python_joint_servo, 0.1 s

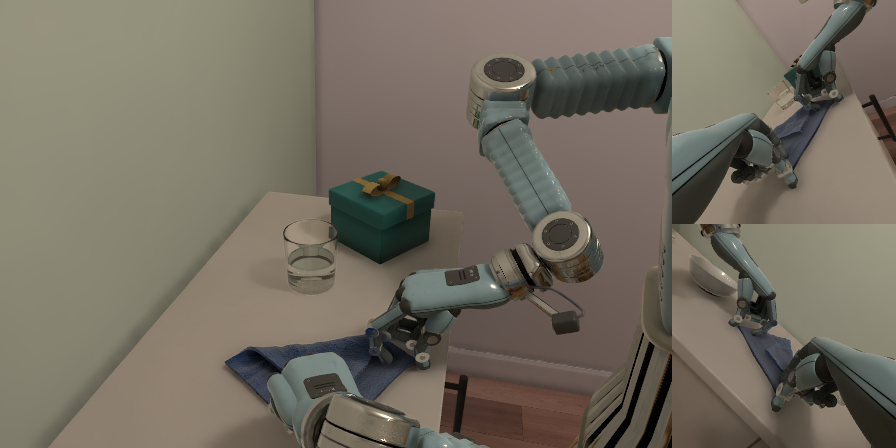R joints 102 -3 -97 104 -151 90 -63, 386 267 17, 11 5 -99, 92 38 12, 9, tips 16 65 127, 16 112 127, 6 69 81, -9 63 71, -21 61 63. L joints 1 48 36 91 96 -86 -63, 425 419 17, 8 -9 -99, -67 73 -12, 12, tips 17 -63 127, 16 -114 127, 7 -70 82, -9 -63 71, -20 -60 63. Torso joints 302. Camera 204 830 513, 40 -79 -46, -89 -45 0
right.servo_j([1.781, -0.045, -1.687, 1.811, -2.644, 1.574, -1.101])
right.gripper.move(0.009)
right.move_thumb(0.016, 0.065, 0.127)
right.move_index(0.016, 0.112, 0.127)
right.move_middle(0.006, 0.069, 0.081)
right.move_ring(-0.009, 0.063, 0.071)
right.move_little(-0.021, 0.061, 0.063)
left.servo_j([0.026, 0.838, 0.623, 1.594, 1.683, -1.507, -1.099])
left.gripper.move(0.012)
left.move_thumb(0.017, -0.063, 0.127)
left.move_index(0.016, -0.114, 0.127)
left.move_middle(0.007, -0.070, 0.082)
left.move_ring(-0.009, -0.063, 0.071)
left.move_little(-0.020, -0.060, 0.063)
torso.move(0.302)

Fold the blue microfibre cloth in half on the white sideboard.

right.servo_j([1.781, -0.049, -1.687, 1.798, -2.643, 1.566, -1.105])
right.gripper.move(0.003)
right.move_thumb(0.016, 0.070, 0.129)
right.move_index(0.016, 0.107, 0.127)
right.move_middle(0.007, 0.069, 0.082)
right.move_ring(-0.010, 0.063, 0.071)
right.move_little(-0.020, 0.061, 0.063)
left.servo_j([0.026, 0.834, 0.621, 1.597, 1.683, -1.505, -1.099])
left.gripper.move(0.005)
left.move_thumb(0.016, -0.068, 0.126)
left.move_index(0.016, -0.109, 0.127)
left.move_middle(0.008, -0.069, 0.082)
left.move_ring(-0.009, -0.063, 0.072)
left.move_little(-0.019, -0.061, 0.063)
